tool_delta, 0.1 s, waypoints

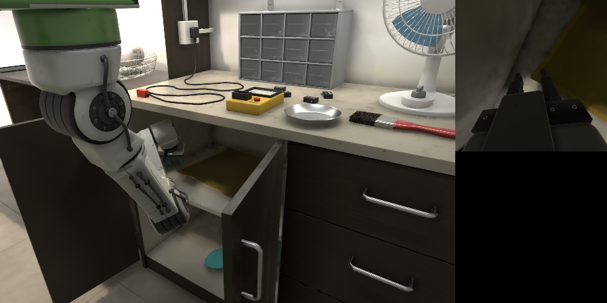R -219 542 1115, 2 79 61, 100 0 -3, 38. Camera 1018, -1 41 91, 100 2 0

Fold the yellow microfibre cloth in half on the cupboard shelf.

R500500504500500500500
